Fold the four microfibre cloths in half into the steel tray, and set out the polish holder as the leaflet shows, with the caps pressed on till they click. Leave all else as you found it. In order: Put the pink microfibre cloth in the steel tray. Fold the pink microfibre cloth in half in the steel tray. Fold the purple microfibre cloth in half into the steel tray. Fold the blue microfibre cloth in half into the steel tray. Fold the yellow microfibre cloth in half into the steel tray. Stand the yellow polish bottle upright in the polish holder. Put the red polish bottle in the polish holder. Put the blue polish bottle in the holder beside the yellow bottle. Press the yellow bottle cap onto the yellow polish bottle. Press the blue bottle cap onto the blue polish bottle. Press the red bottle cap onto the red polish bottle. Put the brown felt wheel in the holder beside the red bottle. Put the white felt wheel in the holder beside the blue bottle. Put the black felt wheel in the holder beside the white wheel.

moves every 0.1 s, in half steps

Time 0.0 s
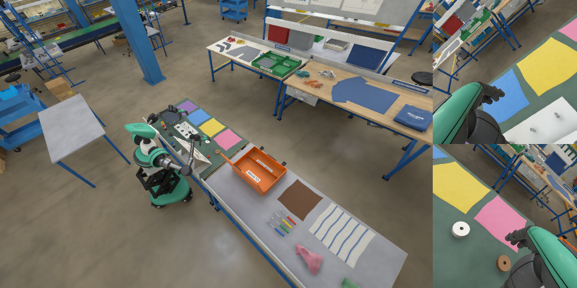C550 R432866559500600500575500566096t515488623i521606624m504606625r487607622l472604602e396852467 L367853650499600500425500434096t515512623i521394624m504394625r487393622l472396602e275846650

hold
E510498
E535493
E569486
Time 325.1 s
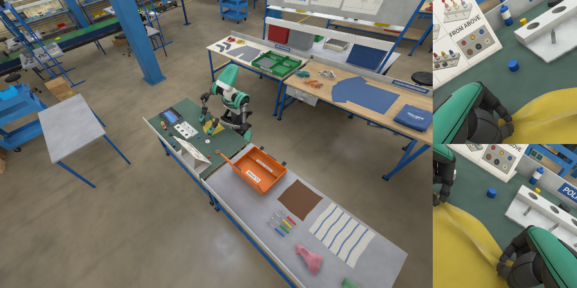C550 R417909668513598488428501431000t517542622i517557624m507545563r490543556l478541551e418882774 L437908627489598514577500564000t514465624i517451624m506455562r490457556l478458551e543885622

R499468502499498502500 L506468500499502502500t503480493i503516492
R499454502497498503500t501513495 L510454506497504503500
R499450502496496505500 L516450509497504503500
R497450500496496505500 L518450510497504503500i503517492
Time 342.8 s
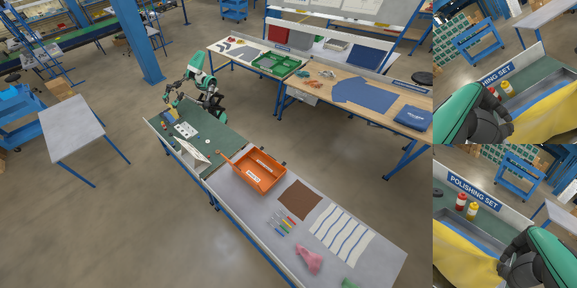C550 R292872751501597476431484430000t516542622i516557624m507545562r490543556l478541551e311870854 L325867717476597503578517560000t514465624i517451624m506455562r490457556l478458551e428870722

R522526520503498497500 L521526519503500494500
R522528520504498496500 L521526519503500494500
R521526519504500496500 L521528519504500496500
R524526519504500496500 L521526519
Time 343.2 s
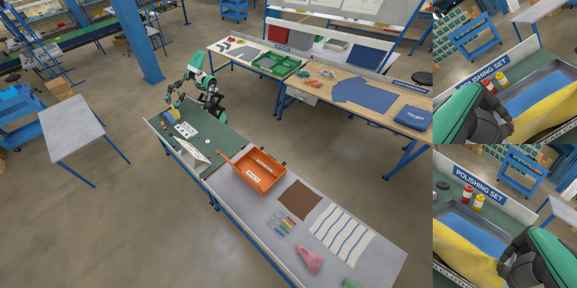C550 R297878755504598478431487429000t516542622i516557624m507545562r490543556l478541551e312873858 L330873721479598506578513561000t514465624i517451624m506455562r490457556l478458551e432873722

R521526519 L522524517503500497500
R519524517503500497500 L521524516501500496500
R515518513 L513518512501502496500
R509510508503500500500 L507512507
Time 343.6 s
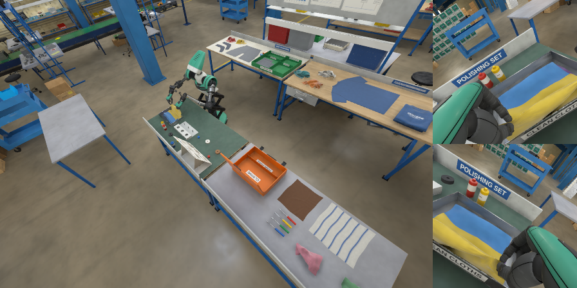C550 R301882758505598480431489429000t516542622i516557624m507545562r490543556l478541551e313875862 L333878724481598507579511560000t514465624i517451624m506455562r490457556l478458551e436875723

R504506504503500500500 L504504504501500499500
R501502501501500499500
hold
hold
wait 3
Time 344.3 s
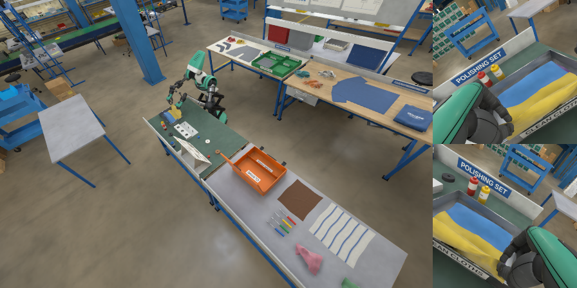C550 R301883759506598481431490429000t516542622i516557624m507545562r490543556l478541551e314876862 L334878724482598507579510561000t514465624i517451624m506455562r490457556l478458551e436876723

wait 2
R499492499499500501500 L497492497499500501500
R496482496 L494484495499500504500
R491468492497500503500e490486491 L490470491499500504500
R488458489495500506500e487482488 L487458488496500504500
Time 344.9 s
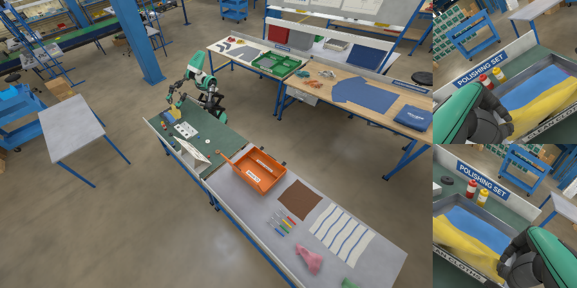C550 R300879757505598479431488429000t516542622i516557624m507545562r490543556l478541551e313874861 L332875723480598506579512561000t514465624i517451624m506455562r490457556l478458551e434875723

R485452489495500506500 L485450487495500506500e483476490
R484450488495500506500 L484450488496500507500
R485448487495500506500 L487448488496500507500
R488448489495500506500 L487448488496500507500
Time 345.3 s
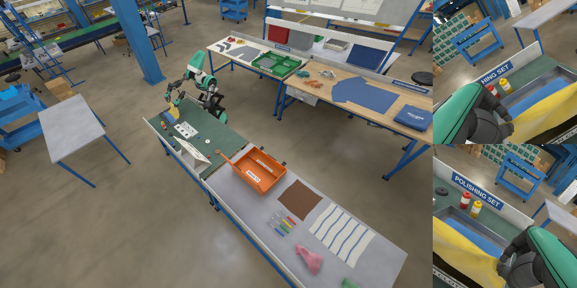C550 R297869755500597476431482429000t516542622i516557624m507545562r490543556l478541551e310870857 L329864720475597503578518560000t514465624i517451624m506455562r490457556l478458551e430870721

R488444489492500506500 L487444488495500506500
R488442489492500506500 L488442489493500507500
R490438491495500506500 L491436492495500509500
R491432492495500506500 L493432493496500507500
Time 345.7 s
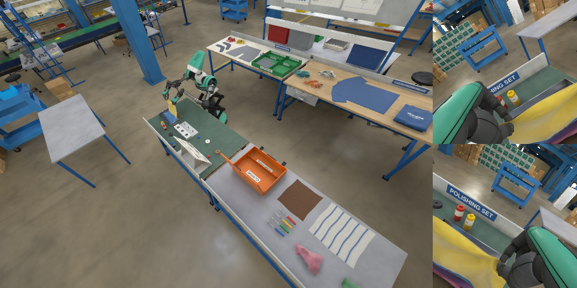C550 R294857752496596471432476430000t516542622i516557624m507545562r490543556l478541551e309866853 L326852718470595499577524559000t514465624i517451624m506455562r490457556l478458551e426865720

R493432493495500506500 L493434493495500506500
R491438492493500507500 L491438492495500506500
R490450491493500507500 L491450492493500507500
R487464488493500505500 L488462489496500507500
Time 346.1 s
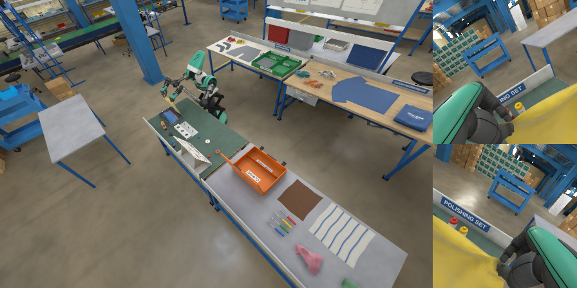C550 R292844750492594467434470432000t516542622i516557624m507545562r490543556l478541551e307860848 L324839716466594496576530558000t514465624i517451624m506455562r490457556l478458551e421859719

R482480484 L484480485497500506500
R473492479 L478494480
R466500469 L469500472500500500500
R459502462500502500500 L462502465501500499500
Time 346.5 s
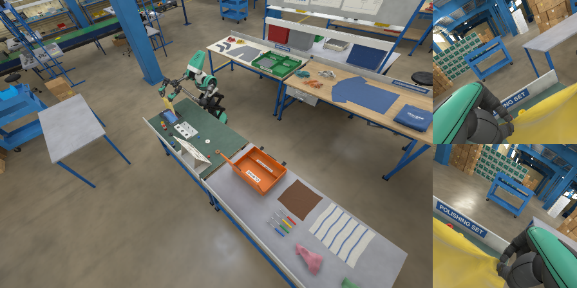C550 R286841745491593465434468432000t516542622i516557624m507545562r490543556l478541551e307858845 L319836711464593495575532558000t514465624i517451624m506455562r490457556l478458551e418856719

R454504458501502499500 L456504462501500499500
R451504458 L457506461501498499500
R456506462501500499500 L462506465
R462508468 L466508469501500499500
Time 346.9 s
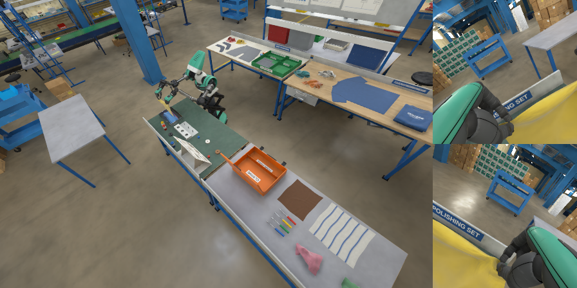C550 R276842736493594467433471432000t516542622i516557624m507545562r490543556l478541551e308854837 L310838703466594496575530559000t514465624i517451624m506455562r490457556l478458551e412853721

R469520472501500499500 L472522474
R476532478 L478532480501500499500
R485532487 L485532487
R491522492500500500500 L491522492
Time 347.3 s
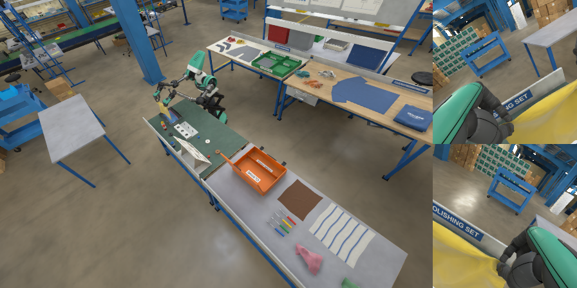C550 R271848732494594468433472431000t516542622i516557624m507545562r490543556l478541551e310854834 L305843699467594498576528559000t514465624i517451624m506455562r490457556l478458551e410852723

R497510497 L497510497
R500502500
hold
L501500501
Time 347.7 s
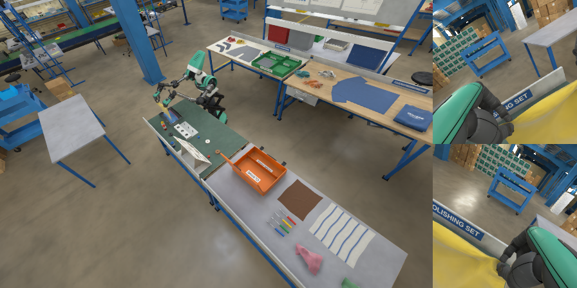C550 R271849731494594468433472431000t516542622i516557624m507545562r490543556l478541551e310854834 L304845699467594497576528559000t514465624i517451624m506455562r490457556l478458551e410853723

hold
hold
R503504503 L503504500500500497500
R504510504 L504510501
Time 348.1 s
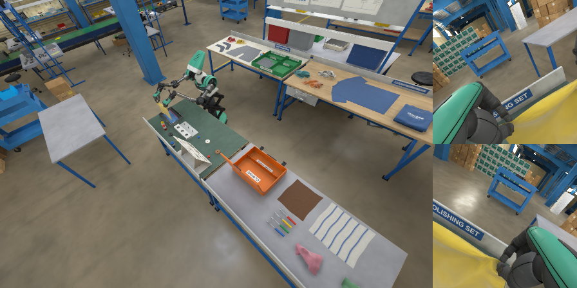C550 R271850731494594468433472431000t516542622i516557624m507545562r490543556l478541551e310854834 L305845699468595497576528559000t514465624i517451624m506455562r490457556l478458551e410853723

R506518508503500500500 L506518505e511508494
R509524511504500498500e495510514 L512524508501500499500
R512528511e497514519 L513528509
R513528512501500499500 L513528512501500496500
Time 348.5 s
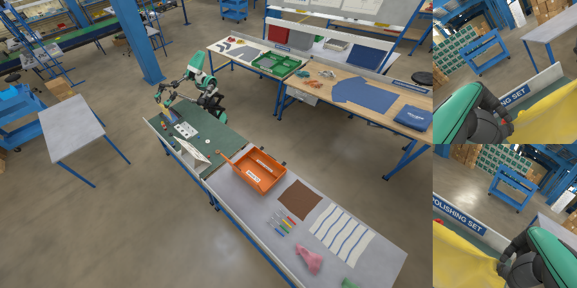C550 R273855733494595469433474431000t516542622i516557624m507545562r490543556l478541551e309857837 L306850700469595498576527559000t514465624i517451624m506455562r490457556l478458551e413856722

R516528515503500497500 L515526513
R518526516 L516526515503500497500
R518524516503500497500 L519526515
R519524517 L519522515503500497500
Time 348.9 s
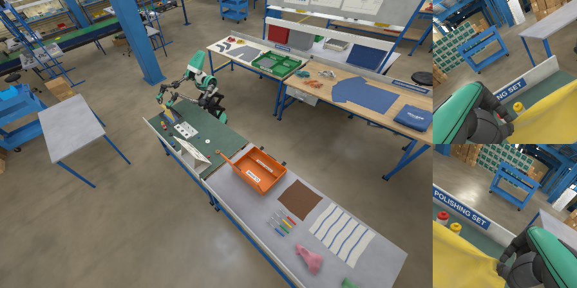C550 R276861736496596471432476431000t516542622i516557624m507545562r490543556l478541551e310861841 L310856703471596499577524559000t514465624i517451624m506455562r490457556l478458551e416860722

R521522519503500497500 L519522517
R521522519503500497500 L519522517503500497500
R521522519503500497500 L519522517503500497500
R521522519503500497500 L521522516501500496500
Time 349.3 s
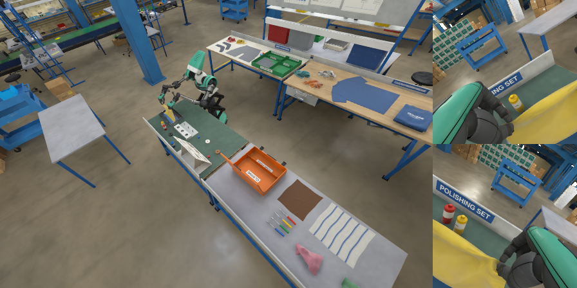C550 R281866740497596472432478430000t516542622i516557624m507545562r490543556l478541551e310865845 L314861707473596501577522560000t514465624i517451624m506455562r490457556l478458551e420864722

R521522519506500497500 L519522517501500496500
R521522519 L519522517504500496500
R521522519503500497500 L521520519504500496500
R521522519504500496500 L522520517503500497500
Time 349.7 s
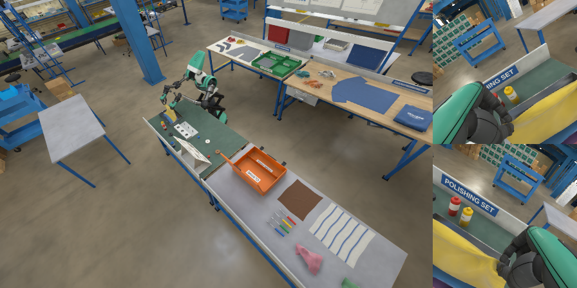C550 R285871744499597475431481430000t516542622i516557624m507545562r490543556l478541551e311868849 L318866711475597502578518560000t514465624i517451624m506455562r490457556l478458551e423867722

R521520519 L519520517503500497500
R521520519503500497500 L519520517504500496500
R521520519503500497500 L519520517
R519518517503500497500 L519518515503500497500
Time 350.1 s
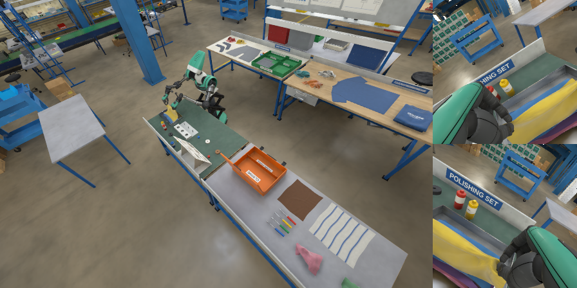C550 R290875748501597477431484429000t516542622i516557624m507545562r490543556l478541551e311871853 L323871714477597504578515561000t514465624i517451624m506455562r490457556l478458551e427871722

R515512513503500497500 L515514513
R509508508 L509508508
R504504504 L504504504500500497500
hold
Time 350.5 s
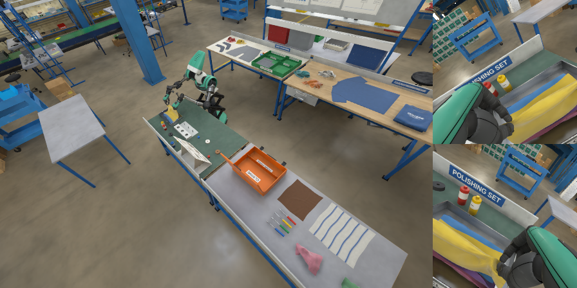C550 R292878750503598478431486429000t516542622i516557624m507545562r490543556l478541551e312872855 L325873716479598505578514561000t514465624i517451624m506455562r490457556l478458551e429872723

hold
hold
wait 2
R500502500501500499500 L500504500
R499508499 L499510499501502499500
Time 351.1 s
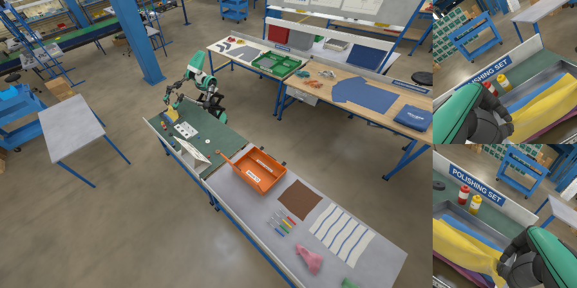C550 R292878750503598479431487429000t516542622i516557624m507545562r490543556l478541551e312872855 L325874716479598505578513561000t514465624i517451624m506455562r490457556l478458551e428872723

R496516496503500497500 L498520496503502497500
R494522495504500496500 L496526496503500497500
R494524492504500496500 L496528496504500496500
R491524492504500496500 L493526493506500497500
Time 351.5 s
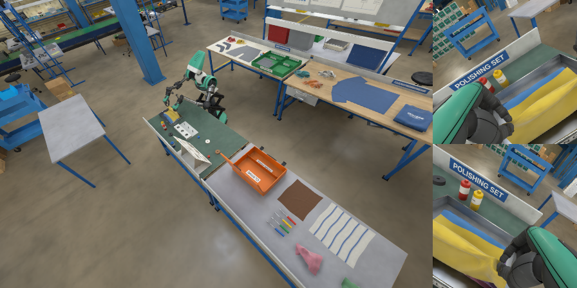C550 R291883749506598481430491429000t516542622i516557624m507545562r490543556l478541551e312873853 L324879715482598508579509561000t514465624i517451624m506455562r490457556l478458551e428873723

R490522491 L491526492504500498500
R487520488503500500500 L490526491501500499500
R485520487503500500500 L487524488500500497500
R484518485501500499500 L485522484501500499500
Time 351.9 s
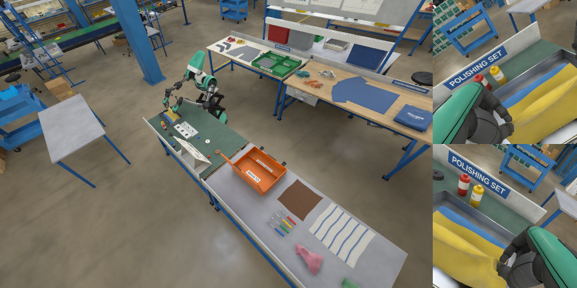C550 R288887746507598483430493429000t516542622i516557624m507545562r490543556l478541551e313873851 L321885713484598509579507561000t514465624i517451624m506455562r490457556l478458551e427874724

R481518485501500499500 L484522482501500499500
R481518485503500497500e498492487 L481522483501500499500
R482516484 L481520483501500499500
R481516483 L484518482501500499500
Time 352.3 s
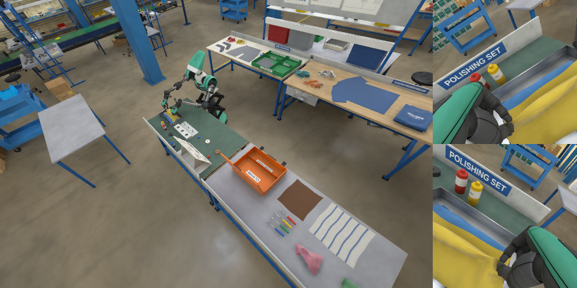C550 R284891743509598485430496428000t516542622i516557624m507545562r490543556l478541551e313872848 L317889709485598511579505561000t514465624i517451624m506455562r490457556l478458551e424873725

R482516484500500500500 L484518482
R482516484 L482518484
R479516484500500500500 L482518484500500500500
R479514484 L481518483
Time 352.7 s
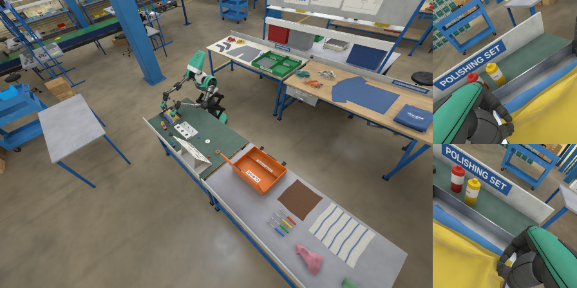C550 R280895739510598485430496428000t516542622i516557624m507545562r490543556l478541551e314871844 L313894706486598512580504560000t514465624i517451624m506455562r490457556l478458551e421873726

R482514484501500499500 L482518481501500499500
R484514485 L484514482
R487508488 L488510489
R490504493 L493506493
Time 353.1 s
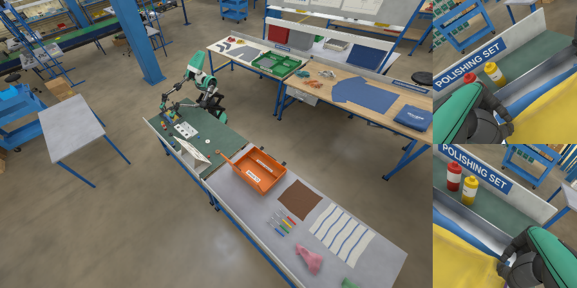C550 R276898736510598486430497428000t516542622i516557624m507545562r490543556l478541551e314870840 L310897703487598512580503560000t514465624i517451624m506455562r490457556l478458551e417871727

L498502496
R500500500
hold
R500500500
L499500499
R496498496 L496500496
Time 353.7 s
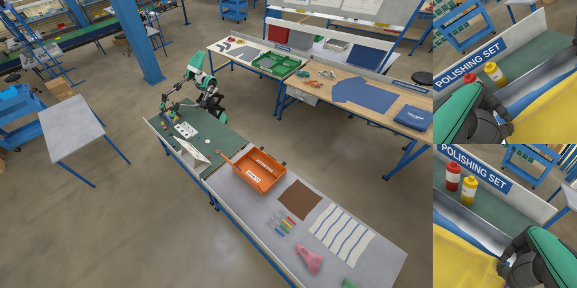C550 R276898736510598486430497428000t516542622i516557624m507545562r490543556l478541551e315870839 L309897702487598512580504561000t514465624i517451624m506455562r490457556l478458551e417871728

R493498493i503486495 L493498493
R493500496t500506498i501492497m500500502r500499502l500499501 Lt502487495i501508496m500500502r500500502l500501501
Rt499492501i499504500m500499507r500499504l501499503 Lt501501499i499492500m500501507r500501504l501503503
Rt498483502i498512501m499499510r500497507l501498507 Lt501510500i498481501m500500507r500501506l501502507
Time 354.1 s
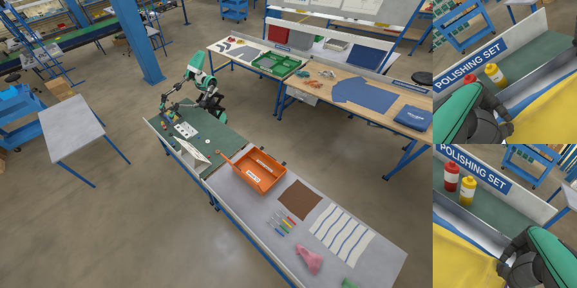C550 R275898735510598486430497428000t516541622i516557624m507544565r490542558l478541552e315869838 L308897701487598512580503560000t514464623i517449624m506455565r490458558l478460552e416871728

Rt499482502i499514502r500498508l500499505 Lt501513501i498479501m500501508r500501504
Rm500500505r500499505 Li499485501m500501505l500500504
Rt500496500i500504500m500500502r500500502l500500502 Lt500505500i499495500m500501504r500500502
Rt500499500r500500501 Lt500501500l500500502
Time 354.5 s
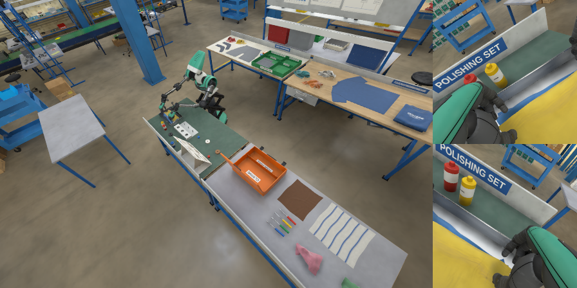C550 R275898735510598486430497428018t515524624i515570625m506543574r490540565l478539557e315869838 L308897701487598512580504560019t515477624i515429625m506457573r490459563l479461558e416871728

Rm500500501r500500501 Li500501500r500500502
Rl501500501 Lr500500502
hold
Rl500500501 Lr500501501
hold
R501498499t500497500i500503500 L500498500t500503500i500497500r500501501
R501490499 L500490500
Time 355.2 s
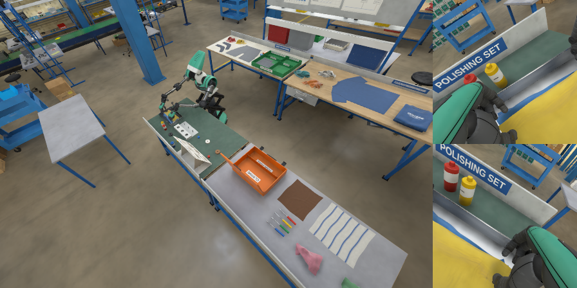C550 R275898735510598486430497428019t515523624i515571625m506543574r490540566l478539559e315869838 L308897701487598512580504560019t515477624i515429625m506457574r490460566l479461560e416871728

R501480501 L500480500
R501466501 L501466501e498482490
R503454503 L500454503
R506448503 L503448503
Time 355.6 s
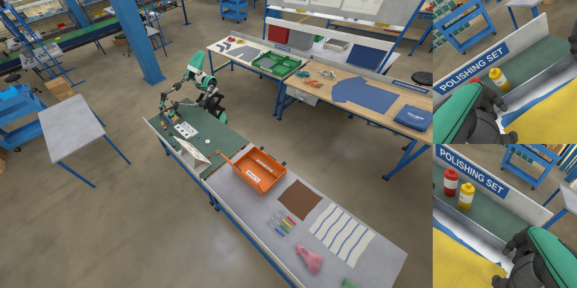C550 R275891735510598486430497428023t515521624i515573625m506543574r490540566l478539559e314867837 L308890701486598512579504561023t515479624i515427625m506457574r490460566l479461560e415867726

R506450505499502501500 L506452505499498501500
R509454511497502503500 L510454507497498503500
R514456518497502503500 L515456511497498503500
R520456526497502503500 L522458515497496503500
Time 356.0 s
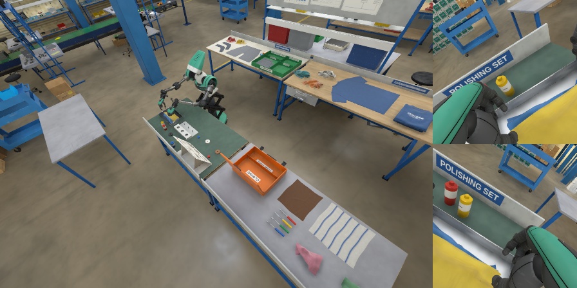C550 R277881737508598484429494429023t515521624i515573625m506543574r490540566l478539559e312865839 L310880703485598510579506562023t515479624i515427625m506457574r490460566l479461560e416866725

R524458533496504504500 L528460517497496503500
R526462537 L531466520497498503500
R526466537497502503500 L531470520497498503500
R521476530e492500530 L523478516497498503500
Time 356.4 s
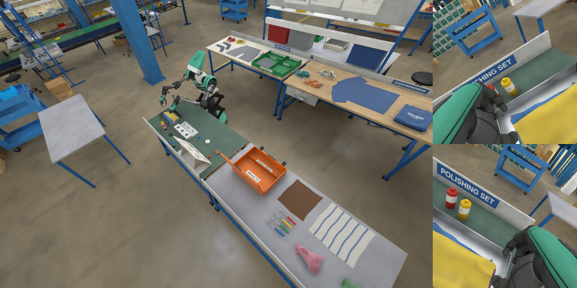C550 R282873745505598481428490431023t515521624i515573625m506543574r490540566l478539559e311866846 L317873707482598507577510563023t515479624i515427625m506457574r490460566l479461560e421867723

R514486521499500501500 L517486510
R508492510
hold
R500500500
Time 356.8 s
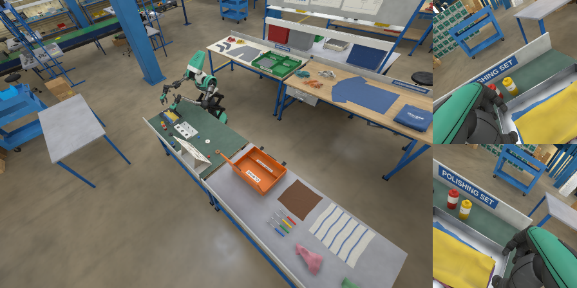C550 R284871747504598480428489431023t515521624i515573625m506543574r490540566l478539559e310866849 L319871708481598507576510564023t515479624i515427625m506457574r490460566l479461560e422867722

hold
hold
Rt500496501i500505502m500500504
Rt500487502i502515502m499505522
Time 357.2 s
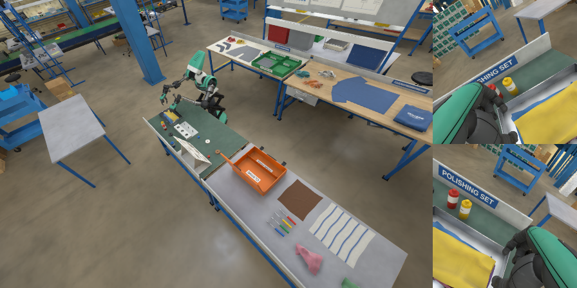C550 R284871747504598480428489431027t515518625i515577626m506543577r490540566l478539559e310866848 L319871708481598507577510564023t515479624i515427625m506457574r490460566l479461560e422867722

Rt500476501i504522501m498528544
Rt500473498i506525498m498552544
Rt500480497i506518497m498551526
Rm503537507
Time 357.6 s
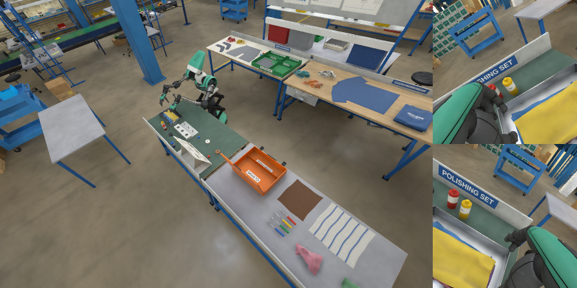C550 R284871747504598480428489431095t515490624i522604625m504594626r490540566l478539559e310866848 L319871708481598507577510564023t515479624i515427625m506457574r490460566l479461560e422867722

Rm502517500
Ri501501500
R501500499t500502501i501497501m501497500 L503498500
R504500493500502500500t500508502i501491501m501490500 L511498502
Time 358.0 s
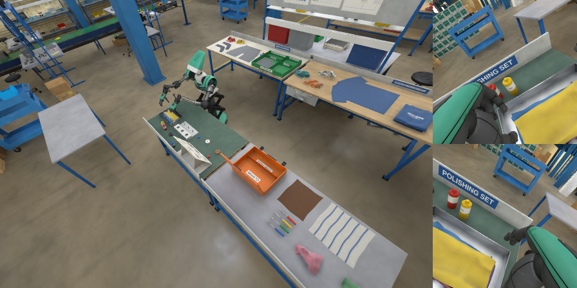C550 R284871747504598480428489431096t515489623i524603625m506603626r490540566l478539559e310866848 L319871708481598507577510564023t515479624i515427625m506457574r490460566l479461560e422867722

R506498484501502501500t500513502i500487501m500489500 L522498506500502500500
R511496470503504503500t500513501i500489500m500489500 L540496509
R516496455504506504500i500490500m500489500 L556494513500504500500
R520498448503506506500i500497500m500495500 L566494514501506499500
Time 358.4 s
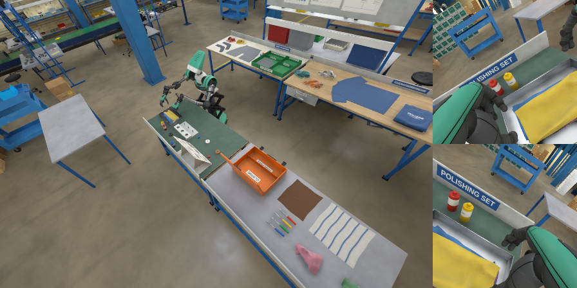C550 R286871740502598483426490434070t515504626i524588626m506588626r490540566l478539559e311865842 L329870710481598507578511562023t515479624i515427625m506457574r490460566l479461560e429869721

R522498447503508506500t500503499i500497500m500496500 L569492514501506499500
R519498447503508506500t500498500 L570492515501506499500e562502489
R519498447503508506500t500505500i500495499m500494499r500500499l501500499 L569492517501506499500
R522496447503506506500t500501500i500498500m500499500r500500501l501500500 L569492517501506499500
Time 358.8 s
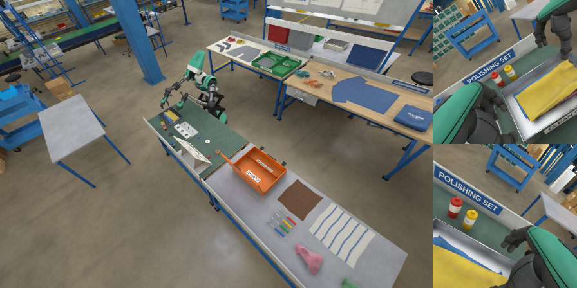C550 R291871728497599485423489438064t515505625i524585625m506584625r490540566l479539559e315861830 L343869713482598508580510559023t515479624i515427625m506457574r490460566l479461560e442871719

R522496447503506506500t500501499 L569492517501506499500
R520498445503506506500t500501499i500501500r500500501 L570492515501506499500
R520498445504508504500 L570492515
R520496445504508504500t500506500i500497500m500497499r500500499 L570492515501506499500
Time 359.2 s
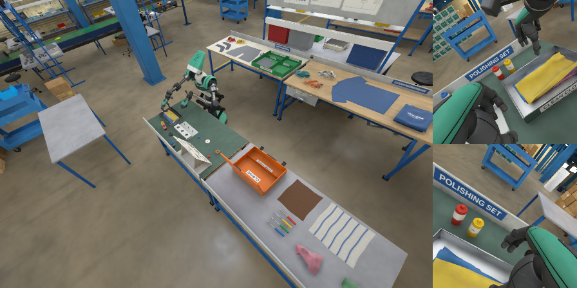C550 R295870716493599489420488441063t515507624i524585625m506585626r490540567l479539559e321856818 L358868717482598509582510556023t515479624i515427625m506457574r490460566l479461560e456870719

R520498445503506506500t500501500i500501500m500500499 L569492517501506499500
R520498448503506506500i500501500m500501500e532458453 L567494515501506499500
R519498452503506506500e529452459 L563494514
R513498465502506504500e525460469 L546494512501504499500
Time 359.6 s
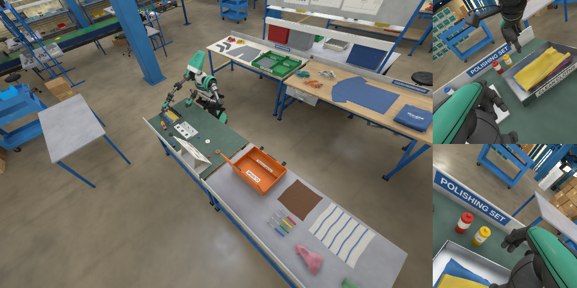C550 R299870706489599492418487444062t515508624i524585625m506586625r490540566l479539559e328847807 L372867720483598510584509553023t515479624i515427625m506457574r490460566l479461560e471868721

R509498478e519476482 L529496507
R502498491 L513498504500502500500
hold
hold
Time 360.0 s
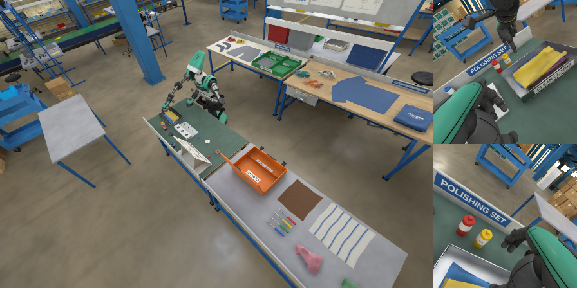C550 R299870704489599492417487445062t515508624i524585625m506586625r490540566l479539559e331844805 L375866721483598510585509552023t515479624i515427625m506457574r490460566l479461560e476867722

hold
hold
R499498501 B500501501
R495498506 B500502501
R492500509500502500500 B500503502
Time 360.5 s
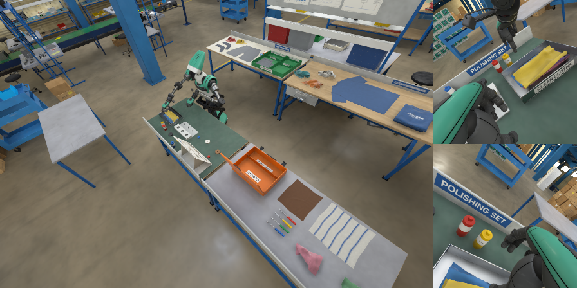C550 R299870704489599492418486445062t515508624i524585625m506586625r490540566l479539559e330844805 L375866720483598510585509552023t515479624i515427625m506457574r490460566l479461560e476867722

R491500513 B501504503
R488500516500502500500 B501505504
R482500519 B501506505
R481500523500502500500 B501508506
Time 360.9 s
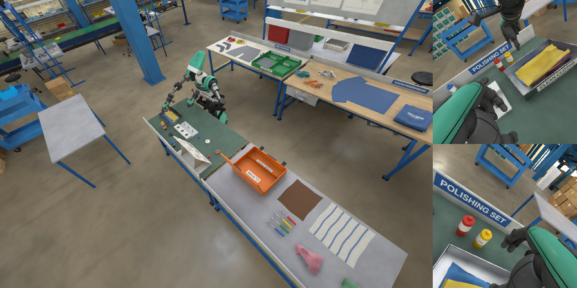C550 R299870704489599492417486445062t515508624i524585625m506586625r490540566l479539559e329846805 L377866718483598510584509553023t515479624i515427625m506457574r490460566l479461560e478867721

R478498529500504500500 B501509507
R475500529501504501500 B501510508
R472500532501504501500 B502510508
R471500536500504500500 B502511509
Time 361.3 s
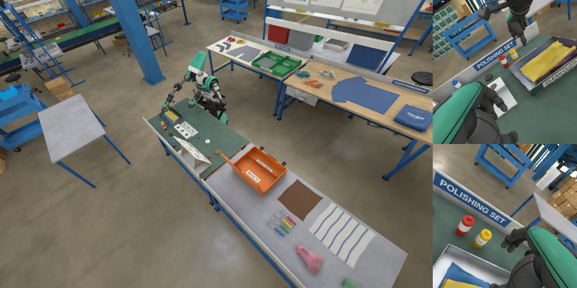C550 R299870704488599492417486446062t515508624i524585625m506586625r490540566l479539559e327848804 L383866713483598510583509555023t515479624i515427625m506457574r490460566l479461560e483867719

R468500539500504500500 B502512510
R466498543500504500500e469506534 B501513510
R466498542500504500500 B502514510
R464500546501504499500 B502515511
